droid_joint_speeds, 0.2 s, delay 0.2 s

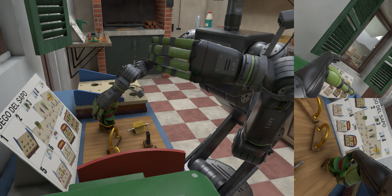R joints 53 31 -58 104 23 -89 32, 544 -154 62, 9 -33 -94, 96 27 -1, 45, tips 16 16 125, 21 75 126, 4 78 125, -12 69 122, -28 72 109. L joints 43 21 28 108 80 -82 48, 493 266 430, 19 -98 -5, -94 -17 -29, 96, tips 15 12 123, 21 -106 124, 4 -106 125, -13 -107 122, -28 -104 102. Torso joints 306. Base. Camera 756 637 518, -43 -80 -41, -89 46 1

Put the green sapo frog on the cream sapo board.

[0.02, -0.01, 0.02, 0.01, 0.02, -0.03, -0.01, 0.68, 0.000, 0.000, 0.000, 0.000, 0.000, 0.000, 0.000, 0.000, 0.000, 0.000, 0.000, 0.000, 0.000, 0.000, 0.000, 0.00, 0.00, 0.00, 0.00, 0.00, 0.00, 0.00, 0.00, 0.000, 0.000, 0.000, 0.000, 0.000, 0.000, 0.000, 0.000, 0.000, 0.000, 0.000, 0.000, 0.000, 0.000, 0.000, 0.000, 0.000, 0.000, 0.00]
